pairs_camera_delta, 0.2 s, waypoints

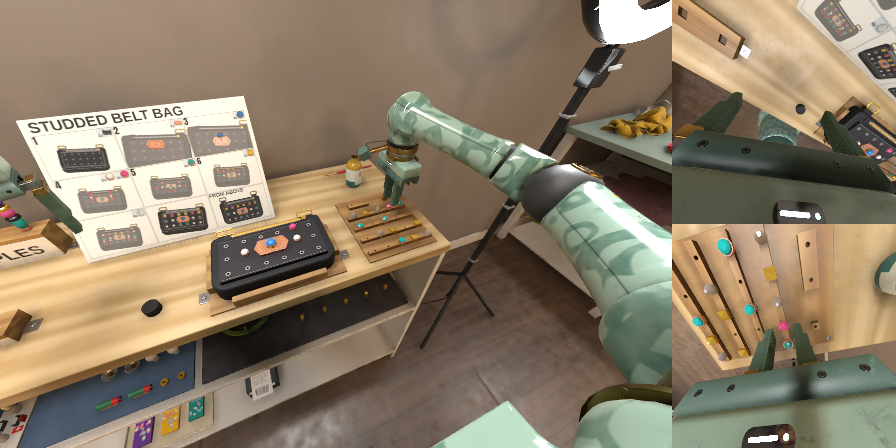R 145 -70 631, -1 72 70, -37 -65 67, 25. L -455 29 344, 0 72 69, 74 -47 48, 110. Base. Camera 1281, 0 -72 -70

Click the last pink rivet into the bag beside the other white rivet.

R: position x=-1 y=+0 z=+0 rotation rx=+0.2 ry=+0.2 rz=+0.0 | L: position x=+0 y=+0 z=+0 rotation rx=-0.1 ry=-0.1 rz=+0.1 | base forward=+0 left=+0 turn_left=+0.0
